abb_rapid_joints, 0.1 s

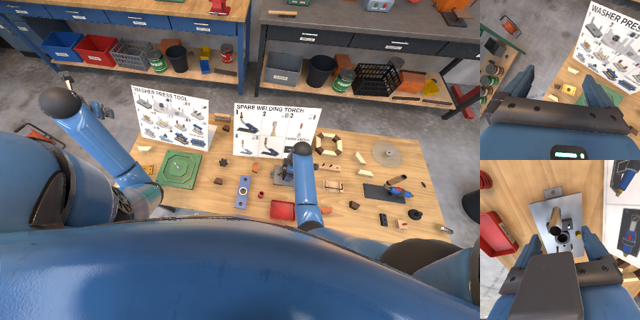R joints -6 5 87 0 -92 -83, 470 -174 80, 1 1 -100, 100 -1 1, 82. L joints 48 20 127 0 -107 150, 420 588 427, 43 48 -77, 38 -87 -32, 94. Torso joints 838. Base. Camera 92 10 923, 43 7 -90, 17 -99 0
T_ROB_R: MoveAbsJ [-5.9,5.4,87.4,0.3,-92.2,-83.5], vmax, fine, tool0;
T_ROB_R: g_MoveTo 81.7;
T_ROB_L: MoveAbsJ [47.5,19.6,127.2,-0.3,-106.9,150.0], vmax, fine, tool0;
T_ROB_L: g_MoveTo 94.0;
Set_torso [838.4];
Set_base [0.0,0.0,0.0];

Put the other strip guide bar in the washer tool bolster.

T_ROB_R: MoveAbsJ [-3.1,1.3,96.8,0.0,-93.1,-78.4], vmax, fine, tool0;
T_ROB_L: MoveAbsJ [47.5,19.5,127.4,-0.3,-107.0,150.0], vmax, fine, tool0;
Set_base [0.0,0.1,0.0];
